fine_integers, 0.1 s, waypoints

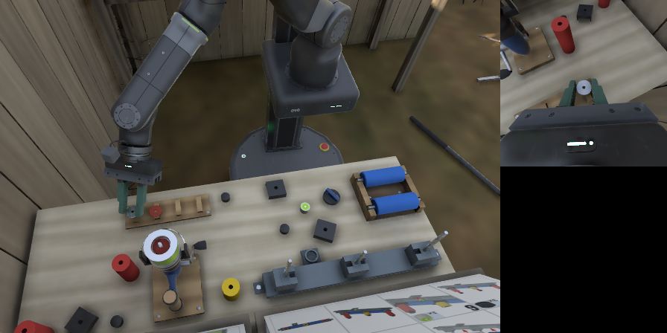R 486 -528 52, 63 -23 -74, -34 -94 0, 29. Camera 868 -321 750, -55 9 -83, 14 99 1
48574,-52770,5163,27807,-4955,10684,2876

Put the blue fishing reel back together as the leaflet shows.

50696,-52066,12163,27777,-4970,10680,2005
